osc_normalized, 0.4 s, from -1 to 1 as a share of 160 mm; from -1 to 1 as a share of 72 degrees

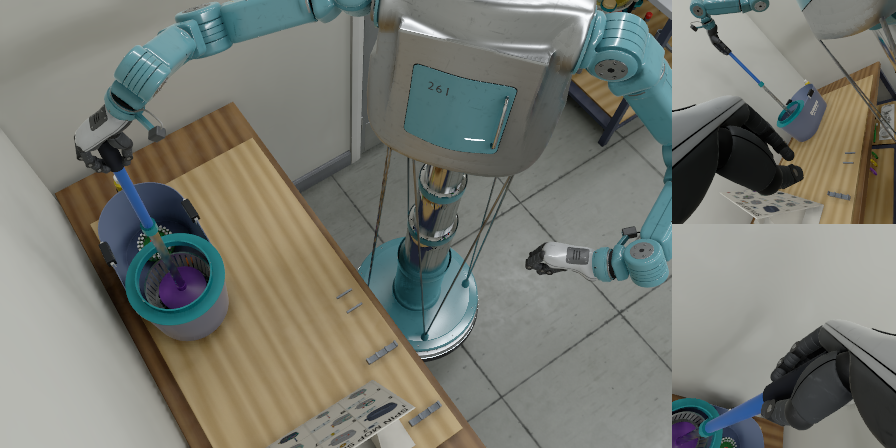R 459 -560 737, 4 -1 -100, 54 -84 3, 23, tips 13 23 124, 21 58 124, 4 63 125. L 299 243 485, 2 -34 -94, -7 94 -34, 2, tips 15 -34 124, 16 -59 125, 6 -44 74. Base. Camera 956 50 1775, -43 -16 -89, -31 95 -2

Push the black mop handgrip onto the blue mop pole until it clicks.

[0.001, 0.002, 0.006, -0.001, 0.001, -0.013, 0.83, 0.000, 0.000, 0.000, 0.000, 0.000, 0.000, 0.000, 0.000, 0.000, 0.000, 0.000, 0.000, 0.000, 0.000, 0.000, 0.95, 0.000, 0.000, 0.000, 0.000, 0.000, 0.000, 0.000, 0.000, 0.000, 0.000, 0.000, 0.000]
